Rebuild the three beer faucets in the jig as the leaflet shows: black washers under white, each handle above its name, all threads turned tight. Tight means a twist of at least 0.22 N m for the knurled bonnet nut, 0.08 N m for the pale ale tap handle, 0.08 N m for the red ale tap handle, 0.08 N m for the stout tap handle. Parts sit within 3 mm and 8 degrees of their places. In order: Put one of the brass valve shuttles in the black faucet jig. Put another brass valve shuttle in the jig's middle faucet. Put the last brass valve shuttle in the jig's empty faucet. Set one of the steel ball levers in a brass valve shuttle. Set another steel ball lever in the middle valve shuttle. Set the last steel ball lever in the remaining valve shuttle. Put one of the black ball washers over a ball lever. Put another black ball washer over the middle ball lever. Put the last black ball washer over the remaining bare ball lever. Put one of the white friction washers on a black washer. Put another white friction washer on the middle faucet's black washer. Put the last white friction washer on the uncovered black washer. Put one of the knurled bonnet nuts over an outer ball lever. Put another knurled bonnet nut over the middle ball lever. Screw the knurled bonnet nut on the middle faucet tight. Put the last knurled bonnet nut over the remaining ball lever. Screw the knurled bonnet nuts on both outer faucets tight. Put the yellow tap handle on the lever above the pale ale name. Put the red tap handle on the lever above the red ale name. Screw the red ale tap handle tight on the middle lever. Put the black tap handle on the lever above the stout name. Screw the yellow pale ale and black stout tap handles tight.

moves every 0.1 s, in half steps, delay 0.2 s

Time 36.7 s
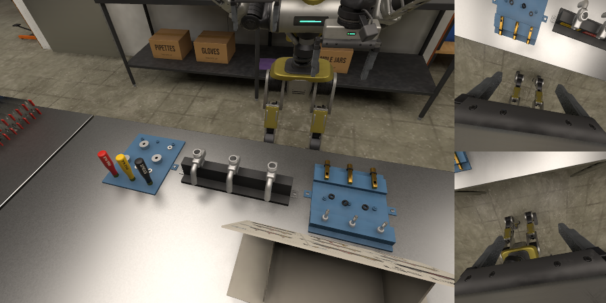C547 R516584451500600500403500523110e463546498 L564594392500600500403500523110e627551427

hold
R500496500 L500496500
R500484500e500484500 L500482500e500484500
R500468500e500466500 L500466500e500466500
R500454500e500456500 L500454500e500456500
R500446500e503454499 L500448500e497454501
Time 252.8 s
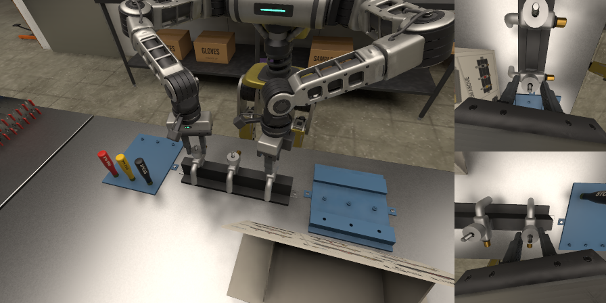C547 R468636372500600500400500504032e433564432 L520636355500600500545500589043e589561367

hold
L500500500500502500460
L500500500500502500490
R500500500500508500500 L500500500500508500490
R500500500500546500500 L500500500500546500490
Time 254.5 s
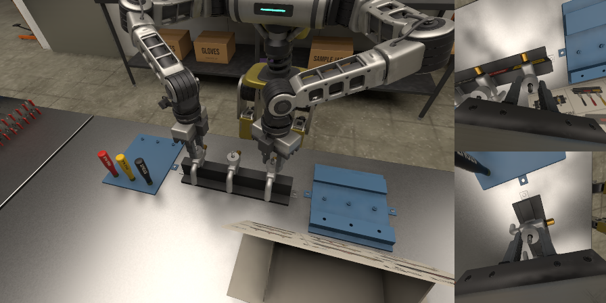C547 R468636371500600500547500588032e434561432 L520636355500600501561500421033e590565366

R500498500500610500500 L500498500500612500500
R500498500500612500500 L500498500500612500500e500500500
R500498500500612500500 L500498500500612500500
R500498500500612500500e504484501 L500498500500612500500
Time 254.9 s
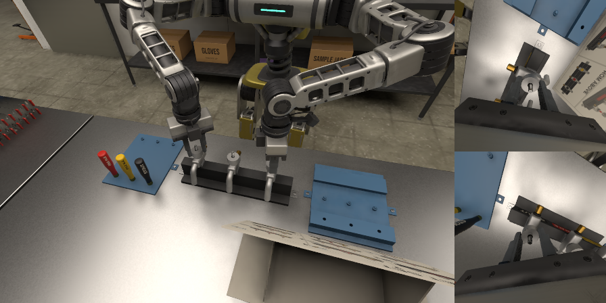C547 R468636371500600500597500525032e435558431 L520636355500600500482500402033e590566366

R500498500500612500500 L499498502500612500500
R500498500500612500500 L499498502500612500500
R500498500500612500500 L499498502500612500500
R500498500500612500500e509482499 L499498502500612500500e500496500
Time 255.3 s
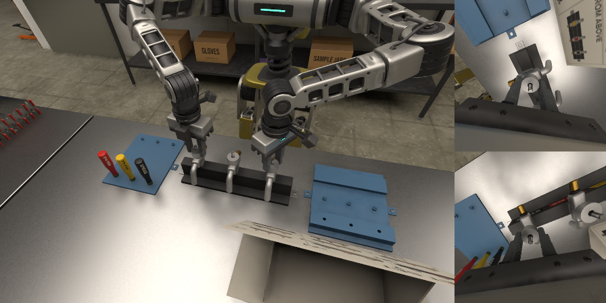C547 R468636371500600500583500445032e436556431 L520636355500600500415500447033e590566366

R500498500500612500500 L499498502500612500500
R500498500500612500500 L499498502500612500500
R500498500499612502500 L500498500500612500500
R500498500499612502500 L500498500500612500500
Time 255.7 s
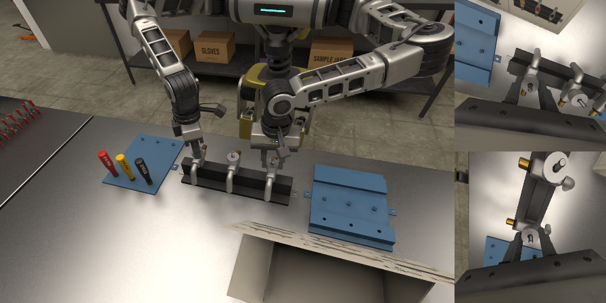C547 R468636371500600500514500401032e437553431 L520636355500600500404500528033e590566366

R500498500500604500500 L500498500500604500500
R500498500500564500500 L500498500500564500500
R500498500500522500500 L500498500500522500500
R500498500500504500500 L500498500500504500500
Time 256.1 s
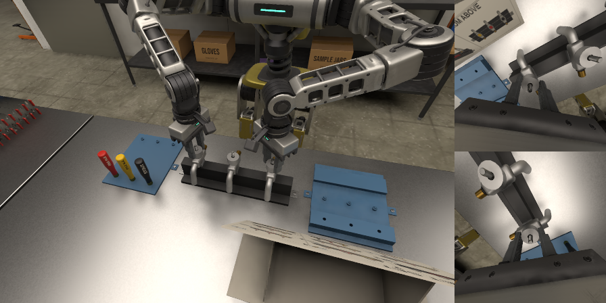C547 R468636372500600500438500422032e439550430 L520636355500600500455500589033e591568366

hold
hold
R500498500500500500511 L500498500500500500510
hold
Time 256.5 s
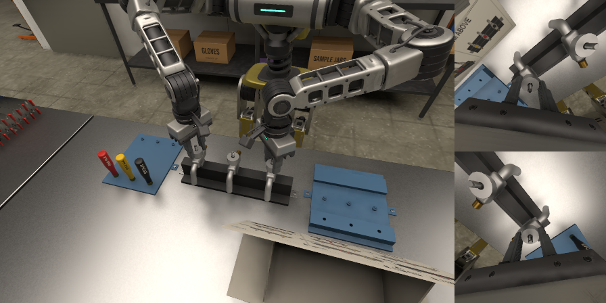C547 R468636372500600500430500429032e440549430 L520636355500600500464500593033e591568366

hold
hold
hold
hold
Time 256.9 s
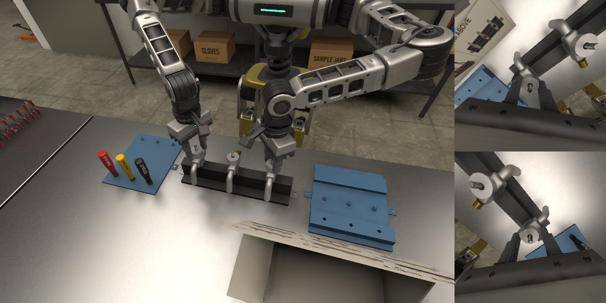C547 R468636371500600500430500429043e440549430 L520636355500600500464500593035e590568366

R500500500500492500500 L502500501500492500500
R500500500500454500500 L502500501500458500500e502492501
R500500500500414500500 L500500500500422500500
R500500500500396500500 L500500500500404500500
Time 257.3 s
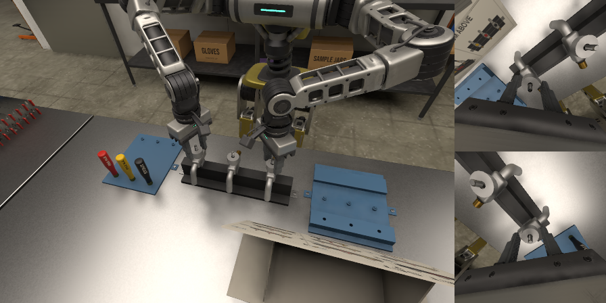C547 R468636371500600500432500427043e440549430 L520636355500600500462500593043e591568366

R500500500500392500500 L500502500500400500500
R500500500500390500500e492508504 L500500500500400500500
R500500500500390500500 L500500500500400500500
R500500500500392500500 L500500500500402500500
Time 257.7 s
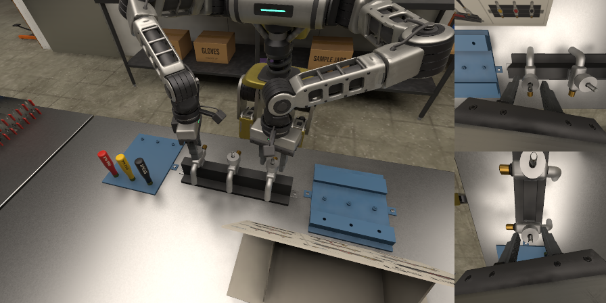C547 R468636371500600500507500400043e437553431 L520636355500600500409500542043e591567366

R500500500500392500500 L500502500502402501500e500496500
R500502500500392500500 L500500500502400501500
R500500500500390500500 L500500500500400500500
R500500500500390500500 L499500502500400500500
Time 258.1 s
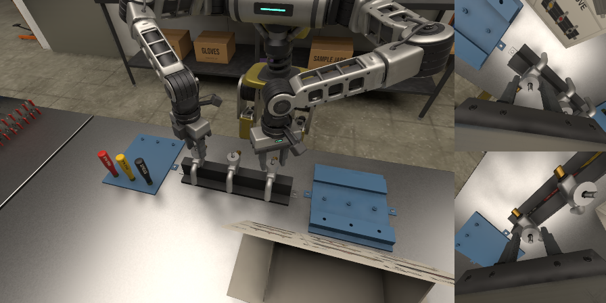C547 R468636371500600500577500437043e436555431 L520636355500600500405500469043e590566366

R500500500500392500500 L499500502500400500500
R500500500500392500500 L500500500500400500500e502494501
R500500500500390500500 L500500500500402500500
R500500500500390500500 L500498500500402500500
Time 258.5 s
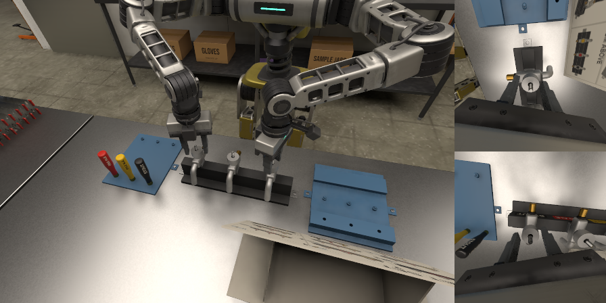C547 R468636372500600500599500513043e435558431 L520636355500600500452500412043e590566366

R500500500500392500500 L500500500500400500500
R500500500501392498500 L500500500500400500500e496490501
R500500500500392500500e500504500 L500500500500400500500
R500500500500392500500 L500498500500400500500
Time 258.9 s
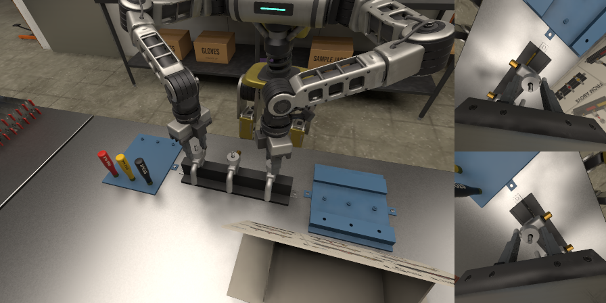C547 R468636371500600500558500581043e434560432 L520636355500600500524500403043e590566366

R502498501500390500500 L500500500500400500500
R499502502500390500500 L500500500500402500500
R498500499500390500500 L498500499500402500500
R500500500500392500500e500500500 L500500500500400500500
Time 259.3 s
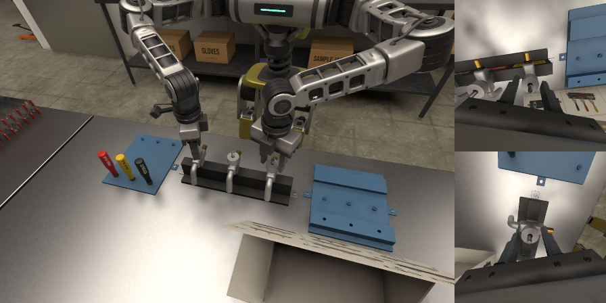C547 R468636372500600500490500600043e433562432 L520636355500600500578500438043e590564366

R500500500500392500500 L500500500500400500500
R502500501500390500500 L500500500500400500500
R500500500500392500500 L500500500500400500500
R500500500500392500500 L500500500500400500500e496490501
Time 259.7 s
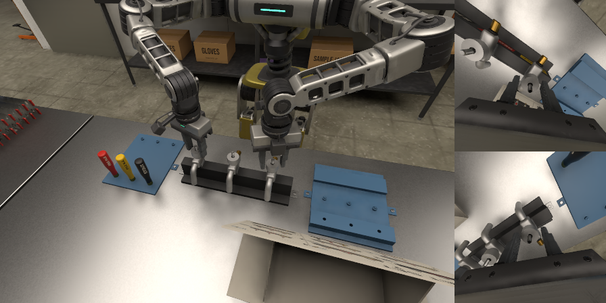C547 R468636372500600500415500553043e433563432 L520636355500600500599500516043e590564366

R500500500500398500500 L500500500500408500500
R500500500500436500500 L500500500500442500500
hold
hold
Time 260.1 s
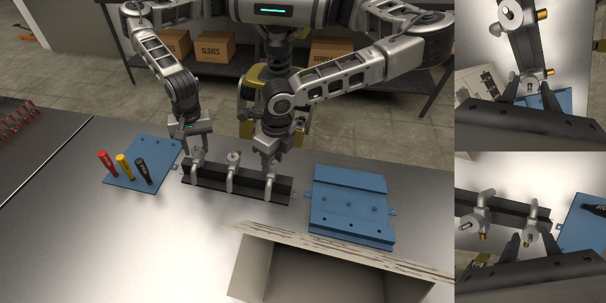C547 R468636372500600500402500480043e432565433 L520636355500600500566500575043e589562367

R500500500499500502460 L500500500500500500460
R500500500499500502460 L500500500500500500460
R500500500500500500468 L500500500500500500460
L500500500500500500490
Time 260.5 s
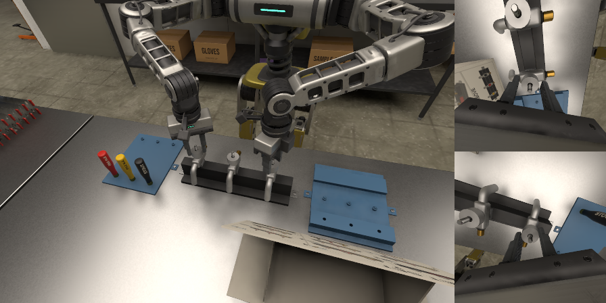C547 R468636372500600500403500476032e432565433 L520636355500600500563500578033e589562367

R500500500500508500500 L500500500500508500490
R500500500500546500500 L500500500500544500490
R500500500500586500500 L500500500500582500500
R500500500500606500500e503490499 L500500500500600500500
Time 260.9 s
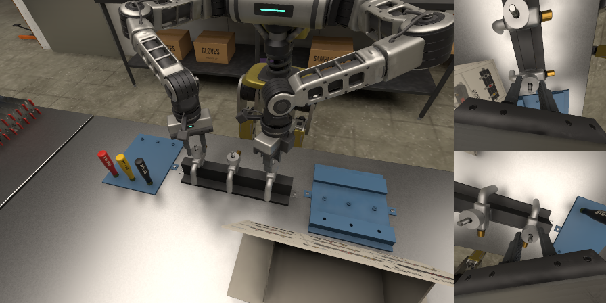C547 R468636372500600500402500483032e432565433 L520636355500600500567500574033e589562367

R500500500500610500500 L500500500500604500500
R500500500500610500500 L500500500500606500500
R500500500500608500500 L500500500500606500500
R498500499500608500500e502488501 L500500500500604500500
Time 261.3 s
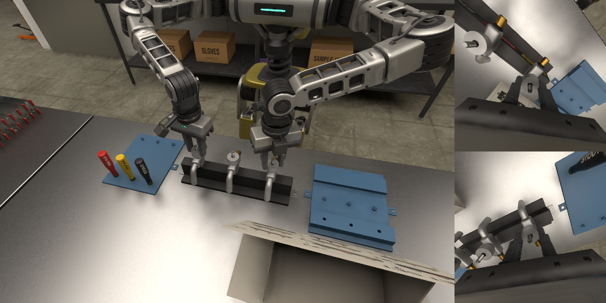C547 R468636372500600500418500557032e433564432 L520636355500600500600500509033e590563366

R498500499500610500500 L500500500500604500500
R498500499500610500500 L500498500500606500500e500500500
R498500499500610500500 L500498500500606500500
R498500499500610500500 L500498500500604500500
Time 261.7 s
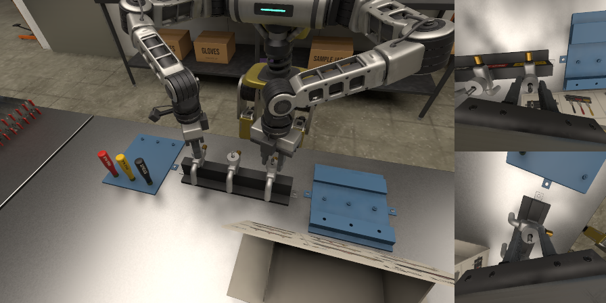C547 R468636371500600500485500599032e433562432 L520636355500600500577500436033e590565366

R498500499500610500500 L500498500498604499500
R499500502500610500500e502490501 L500498500498604499500
R499500502500610500500 L500498500500604500500e502496501
R499500502500610500500 L500498500500606500500
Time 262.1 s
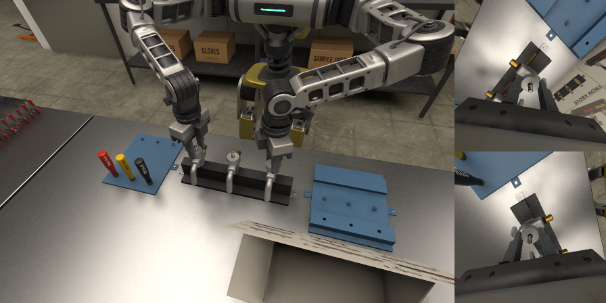C547 R468636371500600500562500578032e434561432 L520636355500600500509500400033e590566366

R499500502500610500500 L500498500500606500500
R499500502500610500500 L500498500500604500500
R499500502500610500500e508484496 L500498500500604500500
R499500502500608500500 L500498500500604500500
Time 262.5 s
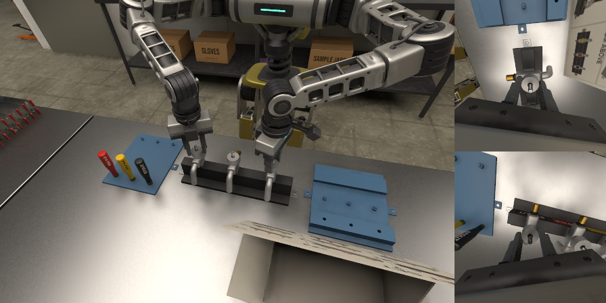C547 R468636371500600500600500507032e434559432 L520636355500600500435500424033e590566366

R499500502500608500500 L500498500500604500500
R499498502500610500500 L499498502500606500500
R500500500500606500500 L499498502498602499500e502494501
R500504500500582500500 L500502500498580499500
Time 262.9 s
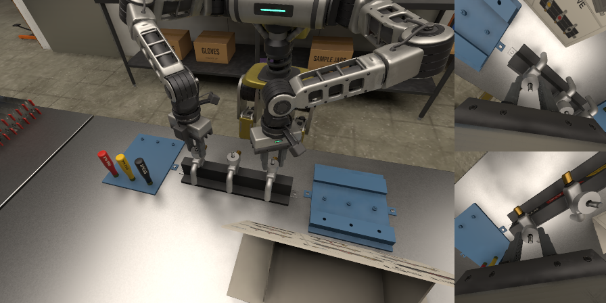C547 R468636371500600500574500432032e436556431 L520636355500600500400500491033e590567366

R500506500500562500500 L500506500500560500500
R500508500500570500500 L500508500502570501500
R500506500500590500500 L500508500500590500500
R500504500500602500500e512484495 L500506500500600500500
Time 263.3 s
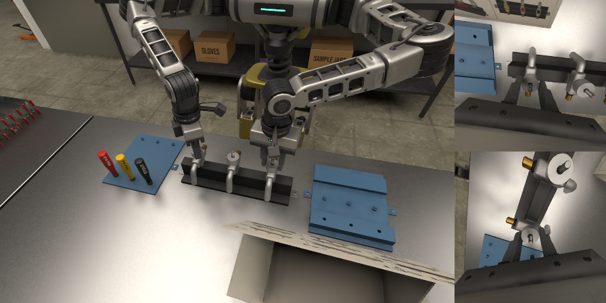C547 R468636371500600500530500405034e437554431 L520636355500600499408500540034e590567366

R500502500500596500500 L502504501501596498500
R500502500500560500500 L502504501501562498500
R500502500500522500500 L500502500
L500502500500504500500
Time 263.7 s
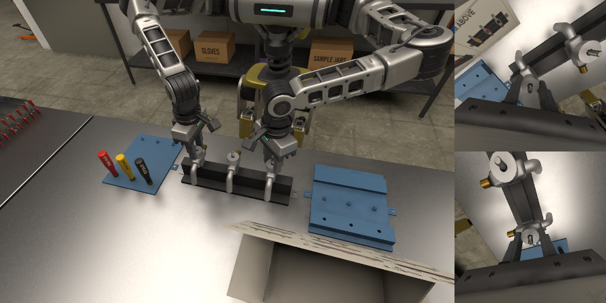C547 R468637372500600500457500410033e439551430 L520637355500600500460500592033e590568366

hold
hold
R500500500500502500510 L500502500500500500510
hold
hold
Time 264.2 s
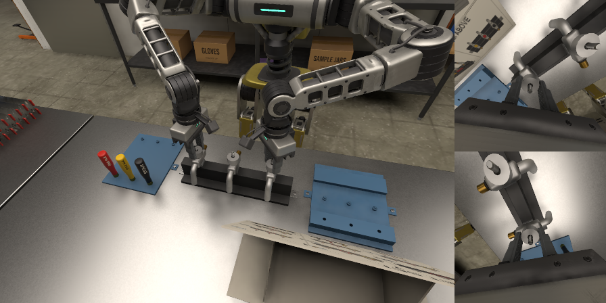C547 R468637372500600500454500411033e439551430 L520637355500600500464500593032e590568366

hold
R500500500500492500500 L500496500
R500500500500454500500 L500480500
R500500500500412500500 L502460501
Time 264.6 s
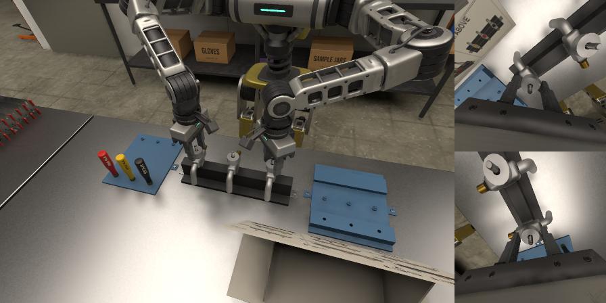C547 R468637372500600500454500411043e439551430 L520637355500600500464500593042e590568366

R500500500500392500500 L513444500
R500500500500390500500 L525438499500498500497e532466506
R501500498500390500500 L535448502500486500500e539468508
R500500500500388500500 L541466502500474500500
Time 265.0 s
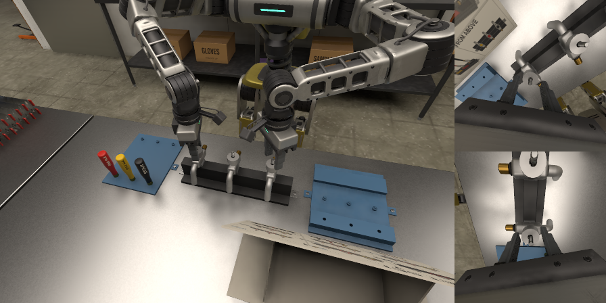C547 R468637372500600500507500400043e437553430 L521629355500600500464500593042e592565367

R500502500500388500500 L546480501500466500500
R500500500500388500500 L548482500500462500500
R500500500500388500500e495508503 L554484500501462498500
R500500500500388500500 L558484501503464499500
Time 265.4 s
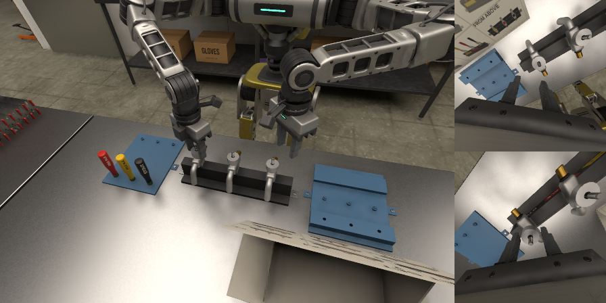C547 R468637371500600500572500430043e436557431 L529621356500600500452500588039e601560368

R500500500500390500500 L560486502502464501500
R500500500500390500500 L562486502500462500500
R502500501500388500500 L564486503500462500500
R500500500500388500500 L565486501500462500500
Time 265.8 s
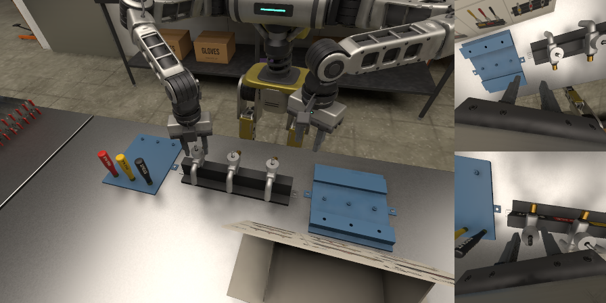C547 R468637371500600500600500506043e435559431 L541618356500600500429500571039e613559372

R500500500500388500500e497504503 L563486500501464498500
R500498500500396500500 L560488502501464498500
R500480500500434500500 L556490503500462500500
R497462501 L550494501500462500500
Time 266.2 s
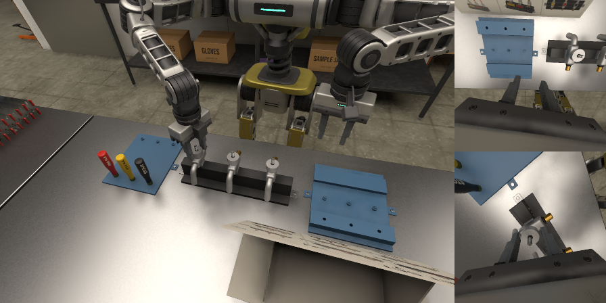C547 R468637372500600500554500584043e434561432 L556614356500600500411500545039e625560378

R487448500 L546500501500468500500
R475446499500498500497 L542506500500474500500
R461458498500488500500 L534516500500484500500
R450476499500476500500 L523524501e513506512
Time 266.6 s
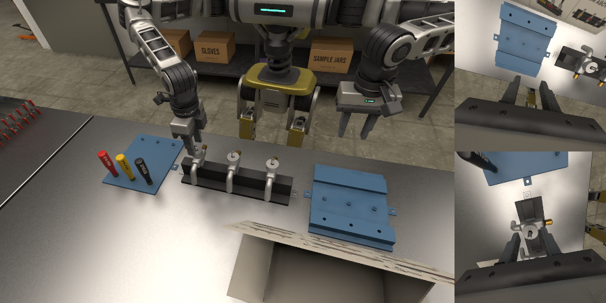C547 R468631372500600500527500596043e433558433 L566613357500600500402500522039e634562385

R442492499502466501500 L513518500e508498509
R435498499502464501500 Le501498503
R429502499500462500500
R421502499500462500500
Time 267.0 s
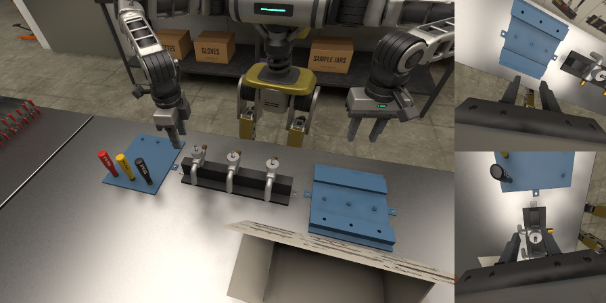C547 R457623371500600500511500599040e429557437 L573617357500600500401500512039e638563388

R418504500500462500500
R421504499500462500500
R421506499500462500500
R421506499499462502500
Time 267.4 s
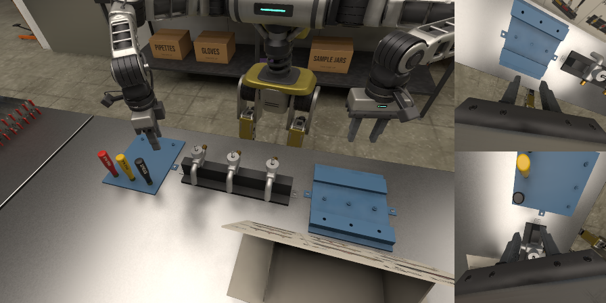C547 R440624371500600500482500598040e426559441 L573617357500600500401500512039e638563388

R425506500499462502500
R431508500500462500500
R437514500500466500500
R448520499499472502500
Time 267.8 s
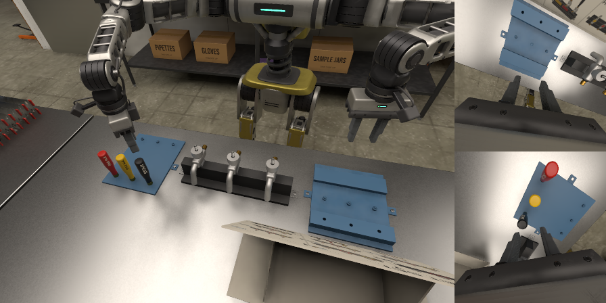C547 R423625371500600500456500590040e424562443 L573617357500600500401500512039e638563388

R463526499499484502500
R475530499
R488520498
hold
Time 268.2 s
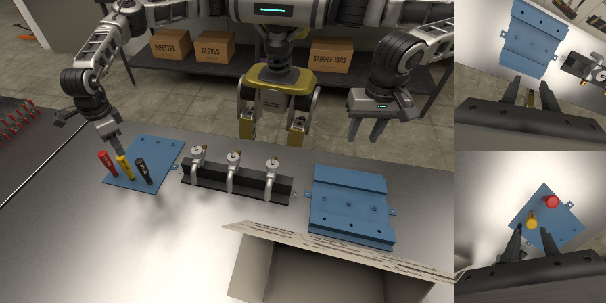C547 R412629371500600500439500579040e425566441 L573617357500600499401500512039e638563388

hold
R502500501
hold
hold
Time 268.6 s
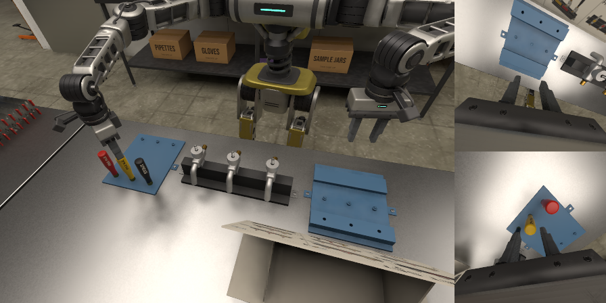C547 R410632371500600500438500579040e425567441 L573617357500600500401500512039e638563388

hold
hold
hold
R500502500 L500502500
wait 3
R498514499
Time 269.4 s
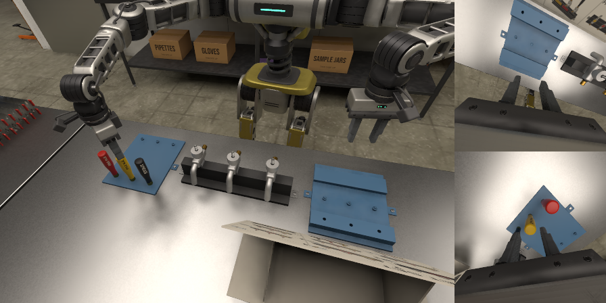C547 R410632371500600500439500579040e425567441 L573617357500600500401500512039e638563388

R498530499
R500542500
R500544500
R500534500
